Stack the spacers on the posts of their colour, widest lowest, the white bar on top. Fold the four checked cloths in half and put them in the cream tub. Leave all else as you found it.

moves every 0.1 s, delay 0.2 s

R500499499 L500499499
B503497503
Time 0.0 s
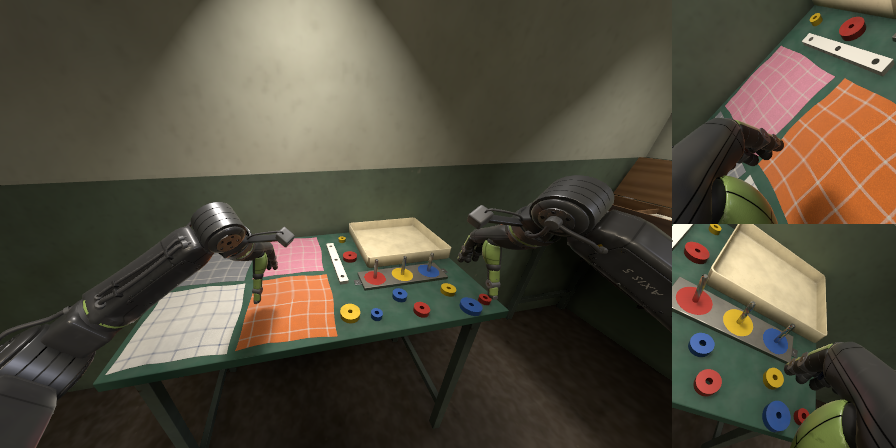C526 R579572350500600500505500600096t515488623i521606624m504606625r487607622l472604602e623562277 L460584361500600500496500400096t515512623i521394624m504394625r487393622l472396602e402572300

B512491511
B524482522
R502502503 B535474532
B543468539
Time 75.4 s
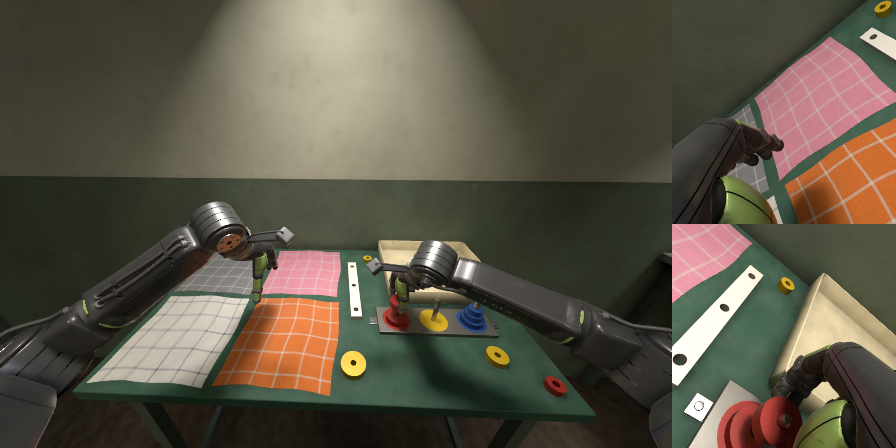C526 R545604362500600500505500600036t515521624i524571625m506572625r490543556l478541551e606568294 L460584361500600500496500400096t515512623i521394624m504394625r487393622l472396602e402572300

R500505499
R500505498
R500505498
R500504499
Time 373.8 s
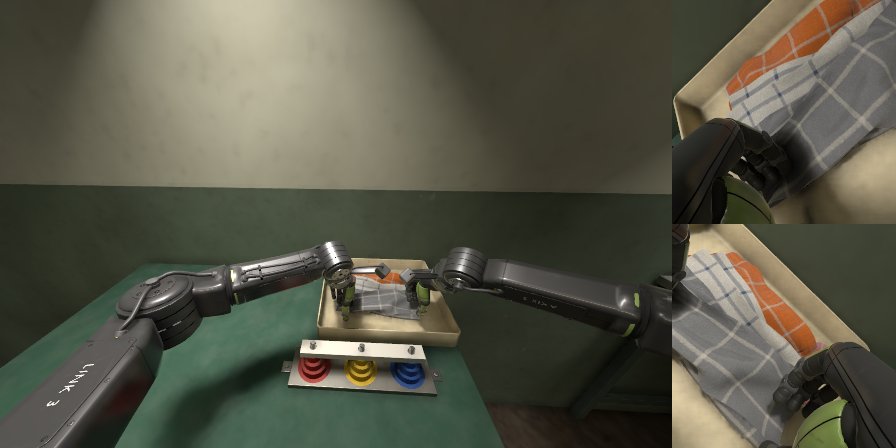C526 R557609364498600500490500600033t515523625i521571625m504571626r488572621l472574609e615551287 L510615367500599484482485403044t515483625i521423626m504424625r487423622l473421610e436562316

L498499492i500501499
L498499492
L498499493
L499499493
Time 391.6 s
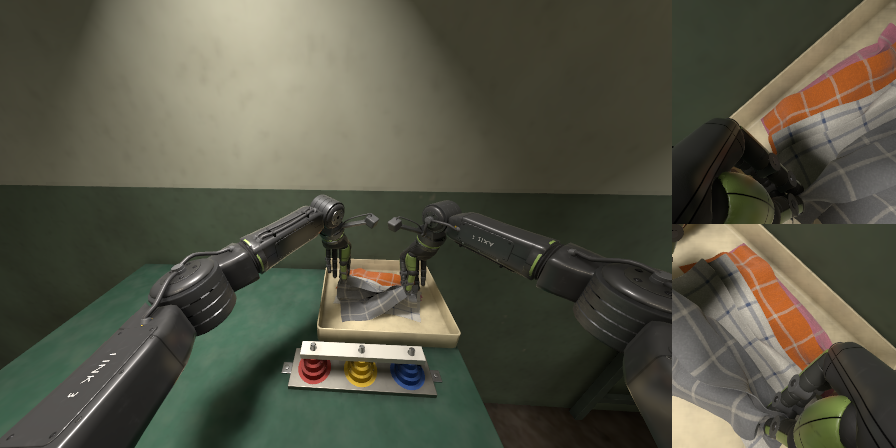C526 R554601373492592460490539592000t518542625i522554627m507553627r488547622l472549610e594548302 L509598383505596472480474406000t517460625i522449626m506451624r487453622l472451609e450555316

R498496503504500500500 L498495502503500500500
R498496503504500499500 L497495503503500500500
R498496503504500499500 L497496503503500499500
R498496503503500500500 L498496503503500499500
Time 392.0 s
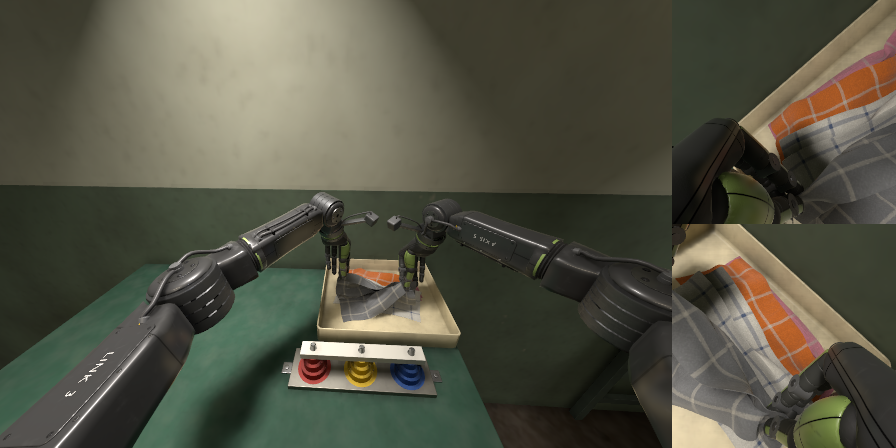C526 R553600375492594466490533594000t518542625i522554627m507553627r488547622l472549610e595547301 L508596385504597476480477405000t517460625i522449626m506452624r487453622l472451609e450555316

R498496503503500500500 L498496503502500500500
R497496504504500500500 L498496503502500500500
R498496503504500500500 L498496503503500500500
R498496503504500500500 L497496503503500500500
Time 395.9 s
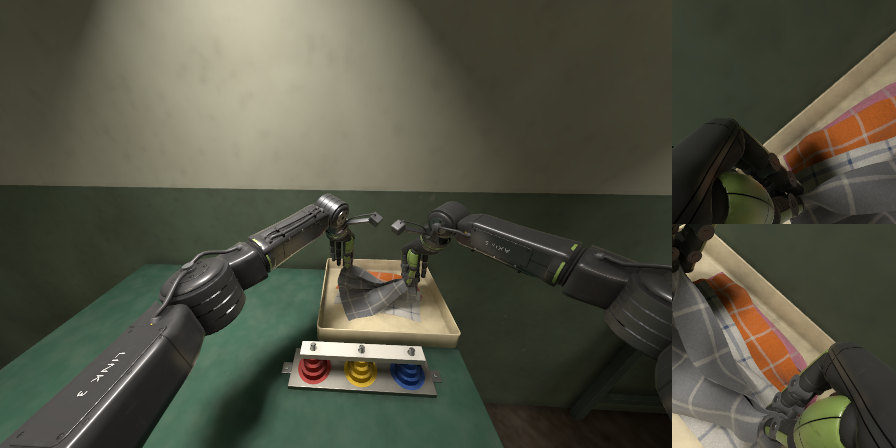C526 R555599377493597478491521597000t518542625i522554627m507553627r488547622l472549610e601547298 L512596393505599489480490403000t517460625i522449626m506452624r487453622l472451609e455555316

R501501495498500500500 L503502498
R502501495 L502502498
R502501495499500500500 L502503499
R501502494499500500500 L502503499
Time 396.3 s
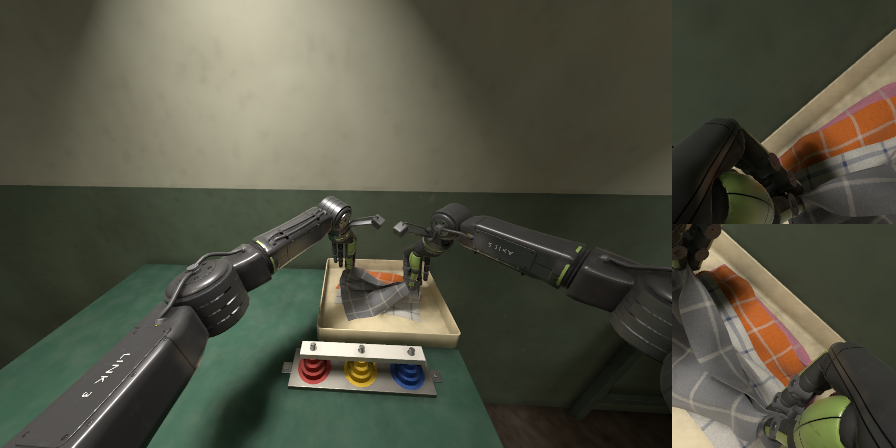C526 R556600375493597476491523597000t518542625i522554627m507553627r488547622l472549610e602548297 L513597393505599489480490403000t517460625i522449626m506452624r487453622l472451609e456556316

R501502495 L502502498
R501501495499500500500 L501502498
R500500496
L499500499
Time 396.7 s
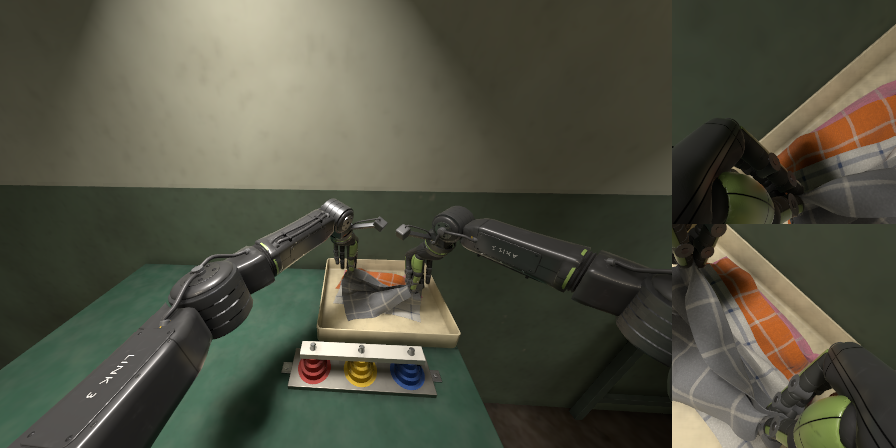C526 R557601373493597475491524597000t518542625i522554627m507553627r488547622l472549610e603548296 L515599393505599489480490403000t517460625i522449626m506452624r487453622l472451609e457557316

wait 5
L499498498
hold
L499498498
hold
hold
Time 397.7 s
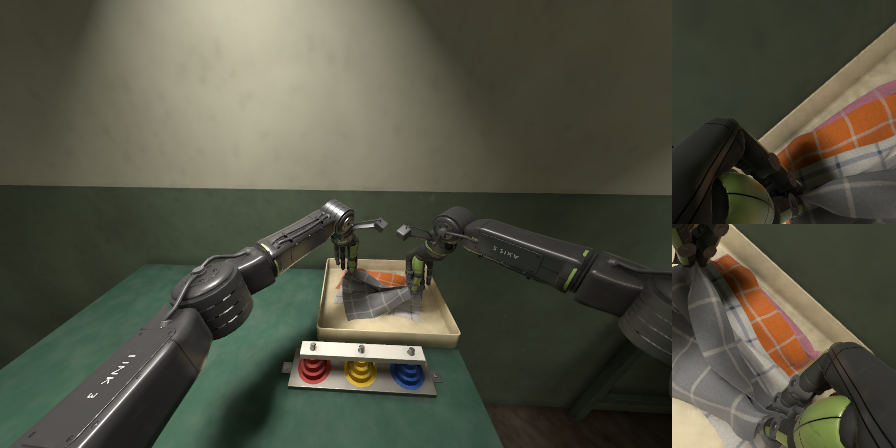C526 R557601373493597475491525596000t518542625i522554627m507553627r488547622l472549610e603548296 L515599393505599489480490403000t517460625i522449626m506452624r487453622l472451609e457557316

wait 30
L499499499501501499500
R499499500501500500500 L499499501502501499500
R499498500503500500500 L499499502503500500500
R499498500504500500500 L500499502505500500500
R499498501504500500500 L500499503505500499500
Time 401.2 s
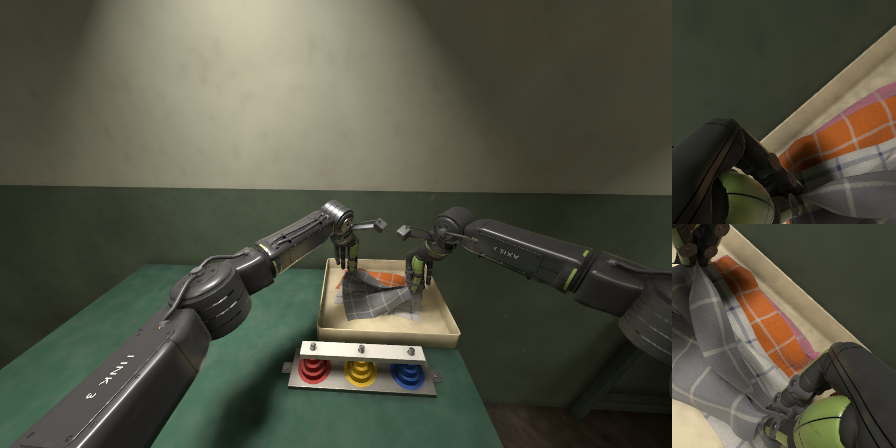C526 R557601373493597476491523597000t518542625i522554627m507553627r488547622l472549610e604548296 L515599394506599491479493403000t517460625i522449626m506452624r487453622l472451609e457557316

R498498501504500500500 L499499504505500499500
R498498501504500500500 L500498504505500500500e498498499
R499499500504500500500 L500498503505500500500
R499499500504500500500 L500498503505500499500
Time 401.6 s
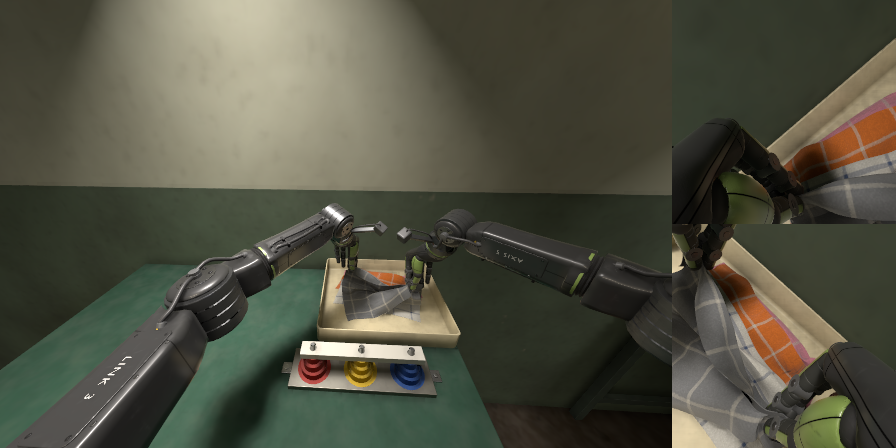C526 R557601374493598482491517598000t518542625i522554627m507553627r488547622l472549610e605548295 L516599396506600499479500402000t517460625i522449626m506452624r487453622l472451609e455557316

R499498501505500500500 L499499503505500499500
R498498501505500499500 L499499504505500499500
R498499500504500500500 L500500504505500500500
R499499500504500500500 L501500503505500500500
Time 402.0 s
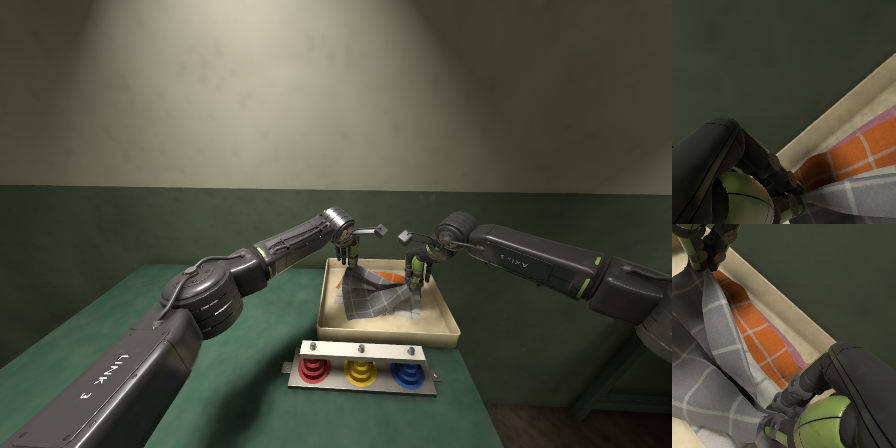C526 R557600375493599489491510599000t518542625i522554627m507553627r488547622l472549610e606548294 L516598398507600506479507403000t517460625i522449626m506452624r487453622l472451609e453558316

R499499501504500500500 L501500503504500499500
L500502503503500499500
R499499501501500500500 L499503503
R499499501 L500503501501500500500
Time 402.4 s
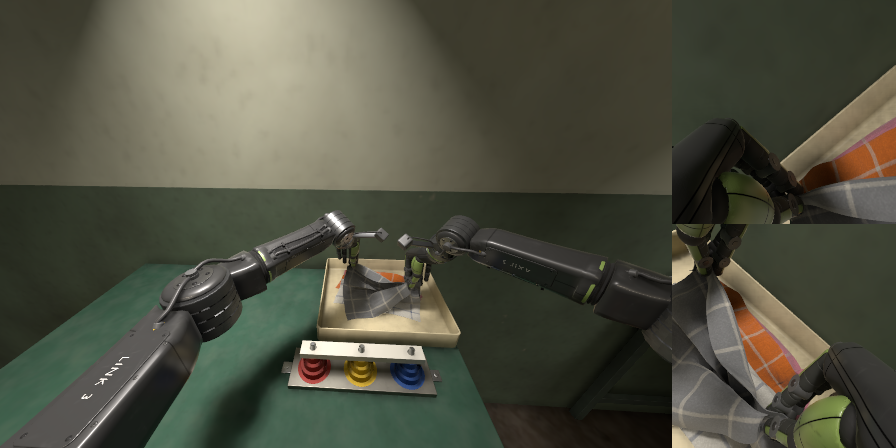C526 R557601376493600494490506599000t518542625i522554627m507553627r488547622l472549610e607549293 L516599401507599512479513403000t517460625i522449626m506452624r487453622l472451609e453559316

R498500501 L501503500
R498500501 L500504500
R499500501 L499504500
hold
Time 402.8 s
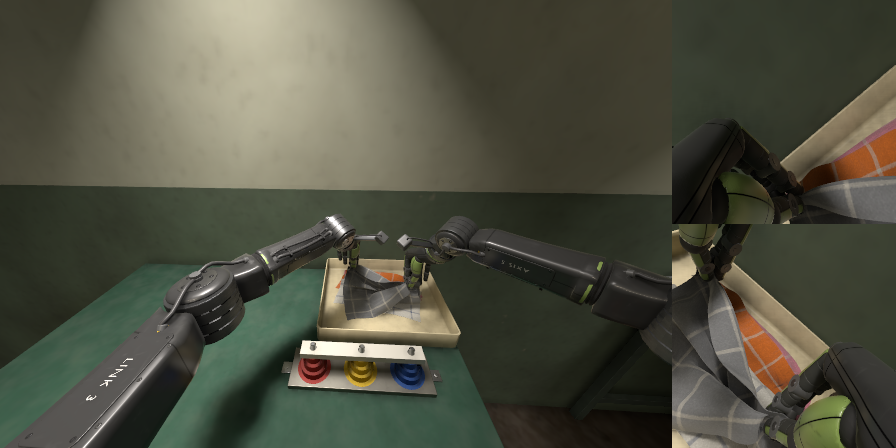C526 R556601377493600494490506599000t518542625i522554627m507553627r488547622l472549610e607549293 L517602402507599513479514403000t517460625i522449626m506452624r487453622l472451609e454560316

L499500499
hold
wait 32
R499499498 L499498497
R500499497 L499498495499500500500
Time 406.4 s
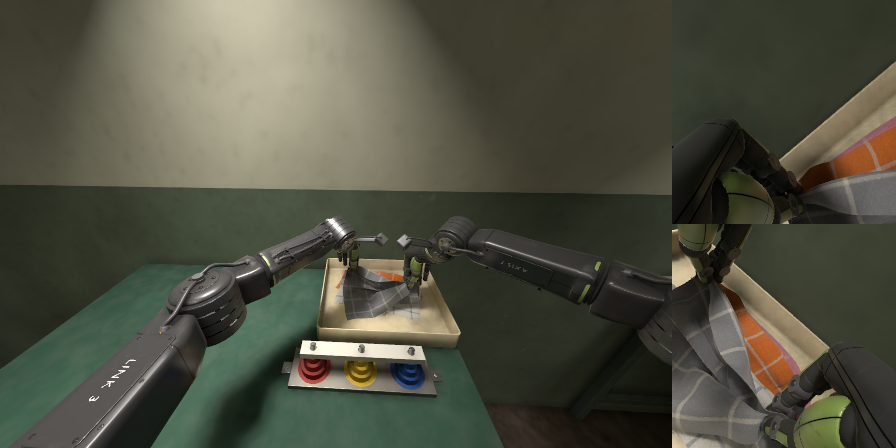C526 R557601377493600494490505599000t518542625i522554627m507553627r488547622l472549610e607549294 L517602402507599513479514403000t517460625i522449626m506452624r487453622l472451609e455560316

R500499496499500499500 L498498494498500500500
R500499496498500499500 L498498494497500500500
R499499496498500500500 L498498494497500500500
R500500496e500498500 L499498494497500501500
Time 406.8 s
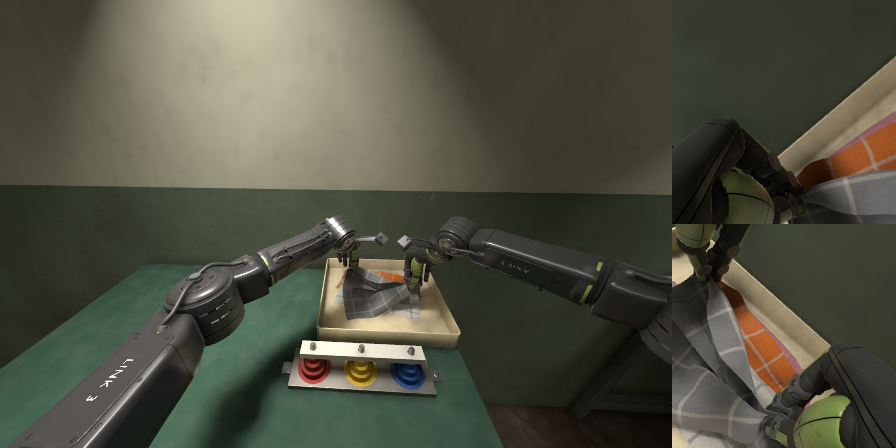C526 R557601376494600492490507599000t518542625i522554627m507553627r488547622l472549610e607549293 L517602400507599510479511403000t517460625i522449626m506452624r487453622l472451609e454560316

R500500496499500500500e499497501 L499498493497500501500
R500499496498500500500 L499497493498500500500
R500500496 L498498494498500500500
R499499496499500500500 L498498494497500500500
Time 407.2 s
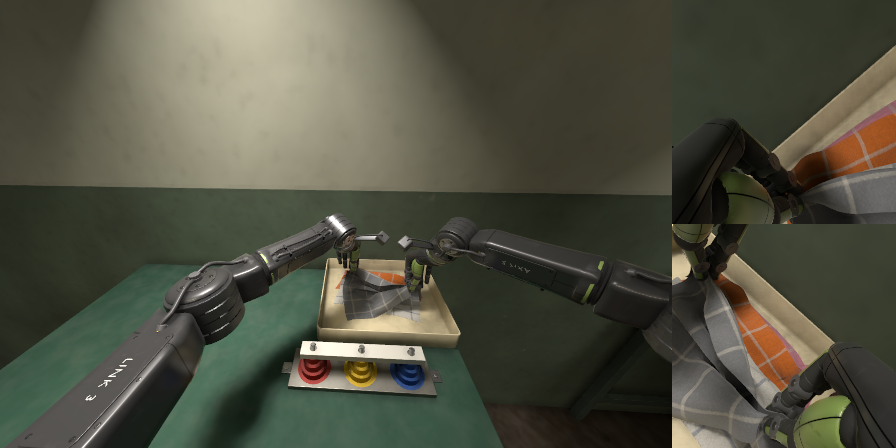C526 R557602375493599490490509599000t518542625i522554627m507553627r488547622l472549610e607549293 L516602397506600506479507403000t517460625i522449626m506452624r487453622l472451609e453560316

R500500496498500500500 L499498493497500500500
R500499496 L499498493497500500500
R499500496499500500500 L498498493498500500500
R499500496498500499500 L498498494498500500500
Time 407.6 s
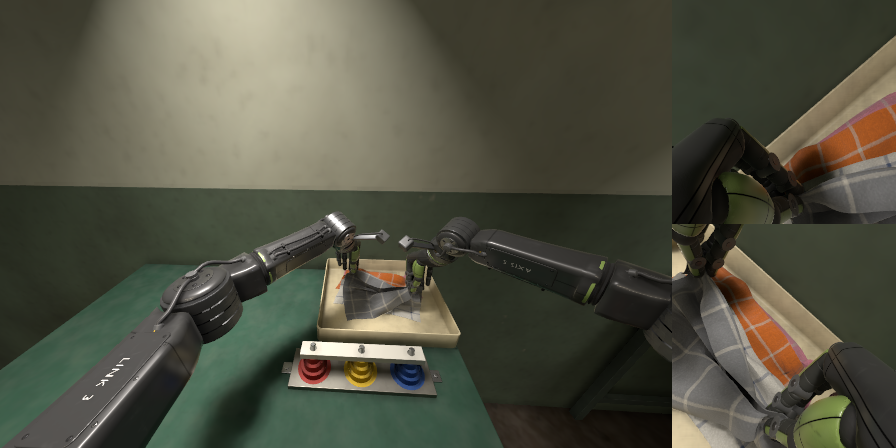C526 R557603373493599488490512599000t518542625i522554627m507553627r488547622l472549610e608549293 L516602395506600501479503402000t517460625i522449626m506452624r487453622l472451609e453559316

R500500496 L498499494497500501500
R500499497499500500500 L498499494497500501500
R500500496499500500500 L499499493497500500500i496525487
R500500496498500500500 L499499493498500500500t504459476
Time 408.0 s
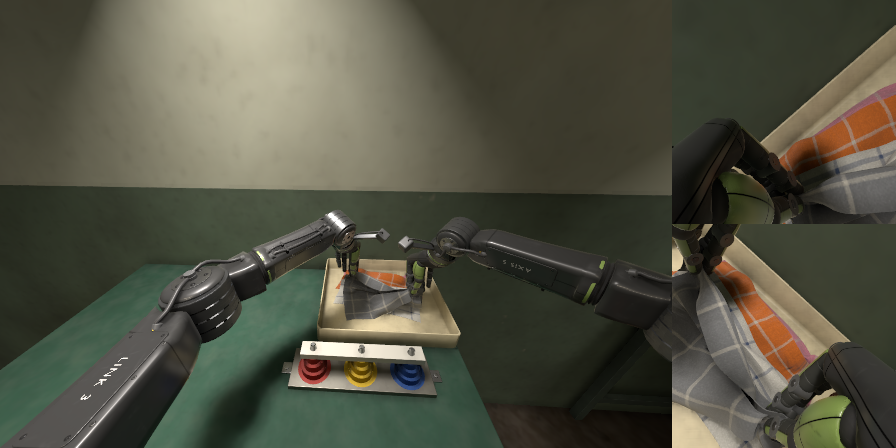C526 R558603372494599485490514599000t518542625i522554627m507553627r488547622l472549610e608548293 L516602393505600498479499402000t517460625i522449626m506452624r487453622l472451609e453559316

R500500496 L498499494498500500500
R499500497499500500500 L497499494497500500500
R499500496498500500500 L498499493497500500500
R499500496 L499500493497500500500
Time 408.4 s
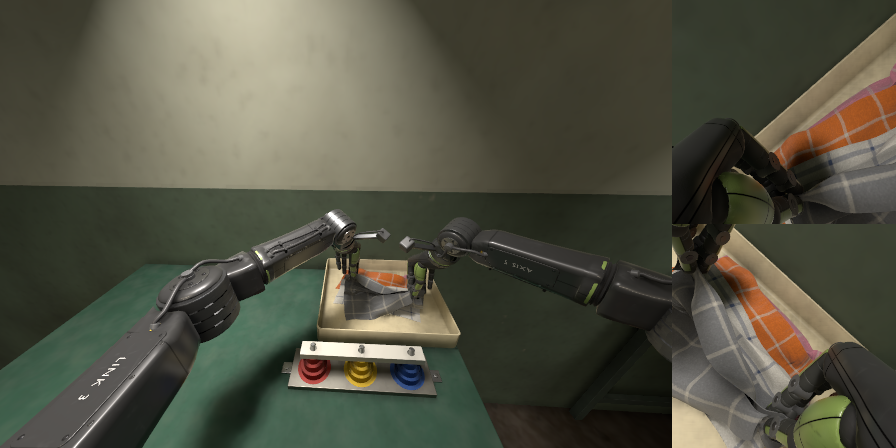C526 R558604371494598483490516598000t518542625i522554627m507553627r488547622l472549610e608549293 L516602390505600494479495402000t516459625i522448626m506452624r487453622l472451609e452559316

R500500496499500499500 L499500494
R500501496498500499500 L499500494498500501500
R500500497 L498500494497500501500
R499500497499500500500 L498500494497500500500
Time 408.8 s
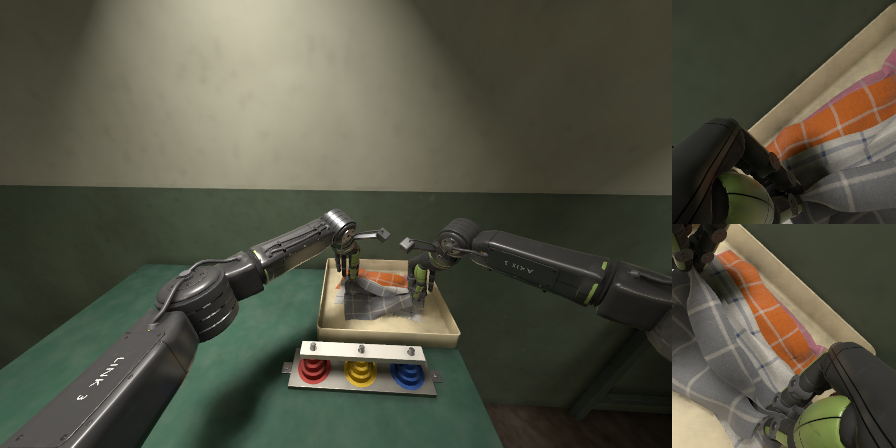C526 R558604369494598480490519598000t518542625i522554627m507553627r488547622l472549610e608549293 L515602387504599490479491403000t516459625i522448626m506452624r487453622l472451609e451559316

R500500497498500500500 L498500494497500500500
R499501496 L499500493497500500500
R499501496499500500500 L499501493498500500500
R500501496499501500500 L498501494498500500500
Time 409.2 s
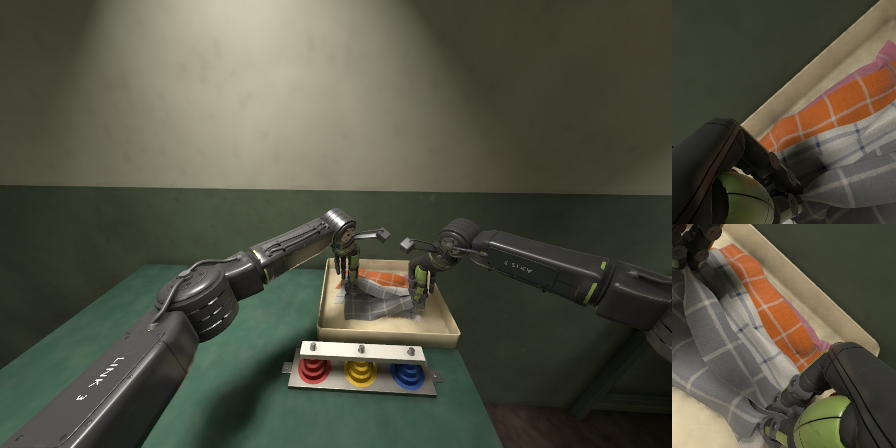C526 R558605368494597478490521597000t518542625i522554627m507553627r488547622l472549610e608549293 L515603385504599486479487403000t516459625i522448626m506452624r487453622l472451609e451559316

R500500497498500500500 L498501494497500500500
R499501497498500500500 L499501494497500500500
R499501497 L499501494497500501500
R500501497499500500500 L499501494497500501500
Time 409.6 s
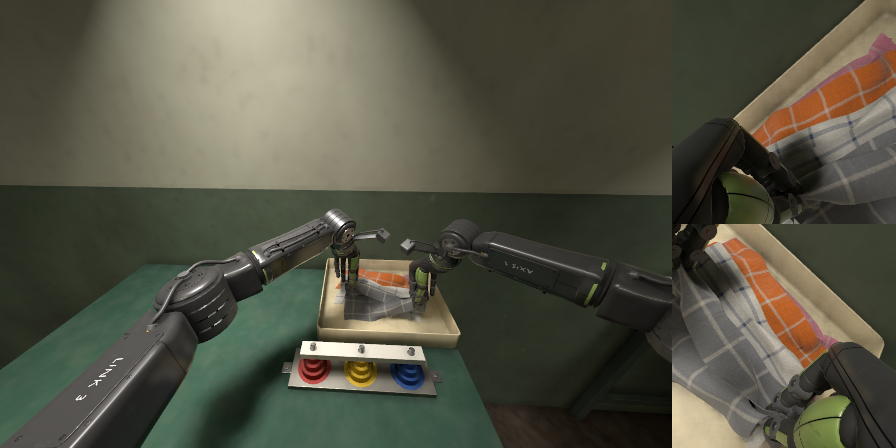C526 R558606367494597476490524597000t518542625i522554627m507553627r488547622l472549610e608549293 L515604383504598482479483404000t516459625i522448626m506452624r487453622l472451609e451560316

R500500497498500500500 L499501494498500500500
R499500497 L498502494498500500500
R499501497499500499500 L497502495497500500500
R500501496498500499500 L498502495497500500500
